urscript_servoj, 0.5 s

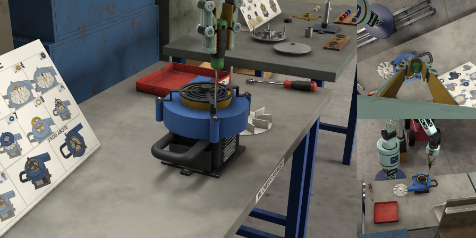R joints -6 22 106 0 52 -115, 708 67 323, 0 0 -100, 86 51 0, 30. Torso joints 104. Base. Camera 817 1106 603, -3 -92 -40, -100 3 0
servoj([-0.0976, 0.3823, 1.8580, 0.0009, 0.8990, -2.0101])
rq_move(211)
set_torso([0.104])
set_base([0.000, 0.000, 0.0000])

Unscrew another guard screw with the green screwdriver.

servoj([-0.1019, 0.3827, 1.8565, -0.0027, 0.8999, -1.1739])
rq_move(255)
